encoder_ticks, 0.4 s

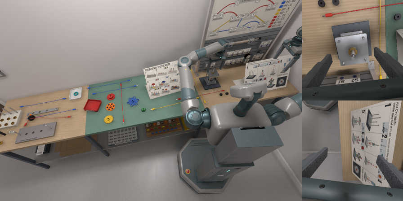R joints 153 63 -129 99 -62 105 -59, 484 -473 346, 0 0 -100, 100 0 0, 128. L joints 100 5 -85 76 -82 98 -99, 632 -66 187, 0 0 -100, -16 99 0, 109. Torso joints 602. Base. Camera -378 445 1192, 58 6 -82, -2 -100 -8
3786,2760,585,3171,1343,3248,1372,128,3187,2103,1081,2909,1116,3162,920,109,602,0,0,2048

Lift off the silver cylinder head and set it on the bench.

3786,2760,585,3171,1343,3248,1372,128,3151,2109,1062,2930,1087,3130,929,109,602,0,0,2048
